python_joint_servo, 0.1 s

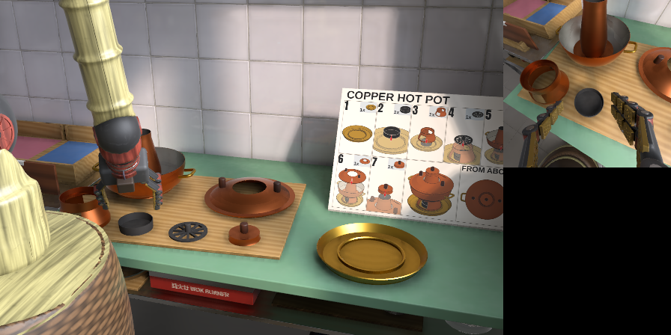R joints 9 -7 66 112 133 31 12, 472 32 870, 54 29 -79, 46 -89 0, 96. Torso joints 257. Camera -525 -562 1419, 88 28 -39, 29 -96 -3
arm.servo_j([0.162, -0.124, 1.147, 1.953, 2.330, 0.535, 0.202])
arm.gripper.move(0.096)
torso.move(0.257)

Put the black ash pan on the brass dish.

arm.servo_j([0.146, -0.070, 1.199, 1.868, 2.375, 0.549, 0.169])
